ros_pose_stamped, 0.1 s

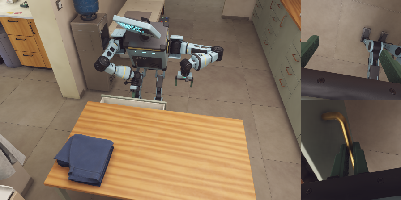R 408 -65 718, 58 0 -82, -82 0 -58, 10. L 348 345 885, -8 1 -100, -1 -100 -1, 108. Base. Camera 1740 314 2033, -71 -12 -69, -17 99 0
right_pose: {position: {x: 0.4082, y: -0.0654, z: 0.7181}, orientation: {x: -0.675, y: 0.673, z: -0.215, w: 0.214}}
right_gripper: {position: 0.0097}
left_pose: {position: {x: 0.3476, y: 0.3453, z: 0.8850}, orientation: {x: -0.999, y: 0.003, z: 0.041, w: 0.005}}
left_gripper: {position: 0.1079}
base: {forward: 0.0000, left: 0.0000, turn_left: 0.000}

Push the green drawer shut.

right_pose: {position: {x: 0.4321, y: -0.0650, z: 0.7190}, orientation: {x: -0.669, y: 0.675, z: -0.220, w: 0.220}}
right_gripper: {position: 0.0000}
left_pose: {position: {x: 0.3483, y: 0.3456, z: 0.8846}, orientation: {x: -0.999, y: 0.003, z: 0.041, w: 0.005}}
base: {forward: -0.0003, left: 0.0000, turn_left: 0.000}
